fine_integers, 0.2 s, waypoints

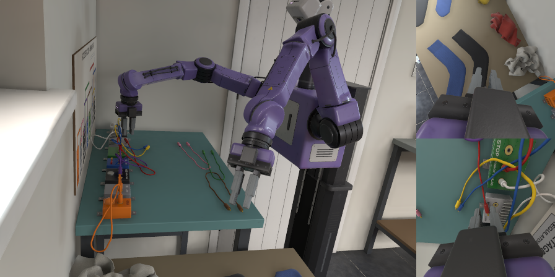R 636 -311 909, 0 -8 -100, 97 23 -2, 21. L 466 445 993, 34 42 -84, 77 -64 -1, 20. Base. Camera 777 1058 1349, -32 -90 -31, -95 30 11
63634,-31065,90884,19097,24265,-962,2114,46618,44535,99301,-25331,-11856,-7455,2033,0,0,0

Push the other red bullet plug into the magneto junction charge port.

63861,-31928,89466,18856,24153,-855,2114,46624,44537,99294,-25332,-11857,-7453,2033,1,2,1
